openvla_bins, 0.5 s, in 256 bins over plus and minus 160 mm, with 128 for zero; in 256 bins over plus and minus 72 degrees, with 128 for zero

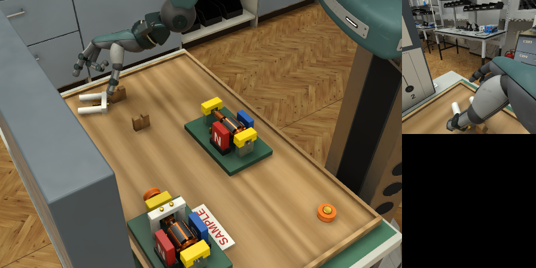R -239 -120 969, -44 90 9, -84 -44 32, 57, tips 15 -3 125, 15 95 125, 6 44 75. Base. Camera 665, -1 -73 -69

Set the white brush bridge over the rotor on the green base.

122 141 125 177 111 86 143 128 130 128 128 127 128 128 128 127 128 128 128
